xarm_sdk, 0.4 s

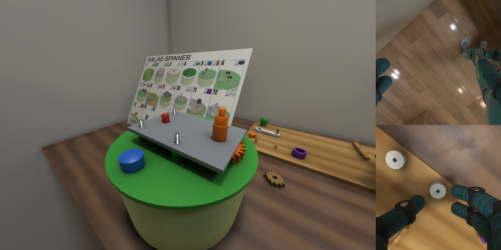R 264 -428 69, 1 2 -100, 19 98 2, 30, tips 0 -25 146, 12 23 147, -12 23 146. L 233 419 302, 1 0 -100, -1 -100 0, 112, tips 0 65 146, 12 -64 147, -12 -64 147. Base. Head -14 24. Camera 197 -23 215, 89 -22 -41, -24 -97 0
right.set_servo_cartesian([264.2, -427.6, 69.0, 179.1, 0.1, 169.1])
right.set_gripper_position(203)
right.move_thumb(0.0, -24.6, 145.7)
right.move_index(11.5, 22.6, 146.8)
right.move_middle(-11.5, 22.6, 146.5)
left.set_servo_cartesian([232.8, 419.0, 302.1, -179.8, -0.8, -0.5])
left.set_gripper_position(758)
left.move_thumb(0.0, 65.5, 145.8)
left.move_index(11.5, -63.9, 146.9)
left.move_middle(-11.5, -64.1, 146.8)
base.move(0.0, 0.0, 0.0)
head.move(-14.0, 24.1)

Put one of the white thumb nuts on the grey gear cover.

right.set_servo_cartesian([263.4, -429.8, 60.7, 179.5, 0.1, 170.6])
right.set_gripper_position(208)
right.move_thumb(0.0, -25.1, 145.8)
right.move_index(11.5, 23.2, 147.0)
right.move_middle(-11.5, 23.1, 146.6)
left.set_servo_cartesian([233.2, 419.2, 301.9, -179.8, -0.8, -0.5])
left.move_thumb(0.0, 66.4, 146.0)
left.move_index(11.5, -64.3, 147.1)
left.move_middle(-11.5, -64.5, 146.9)
base.move(-0.1, 0.1, 0.0)
